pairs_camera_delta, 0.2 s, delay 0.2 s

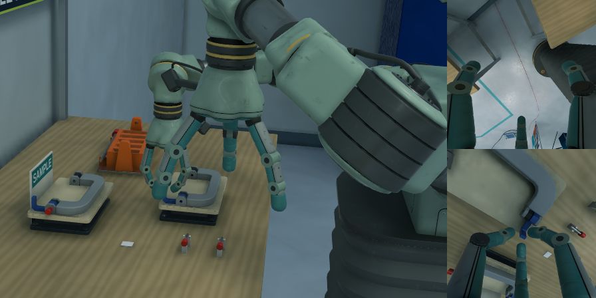R -123 74 1598, -5 95 30, -2 30 -95, 26, tips 0 -21 147, 18 10 147, -18 10 147. L -1 42 928, -6 95 30, 11 -29 95, 142, tips 0 82 147, 71 -41 147, -71 -41 147. Base. Camera 647, 6 -95 -30

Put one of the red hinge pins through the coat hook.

R: position x=+14 y=+1 z=-43 rotation rx=+2.7 ry=-41.5 rz=-12.7 grip=+1 thumb thumb_x=+0 thumb_y=+0 thumb_z=+0 index index_x=+0 index_y=+0 index_z=+0 middle middle_x=+0 middle_y=+0 middle_z=+0 | L: position x=+0 y=+0 z=+0 | base forward=+0 left=+0 turn_left=+0.0
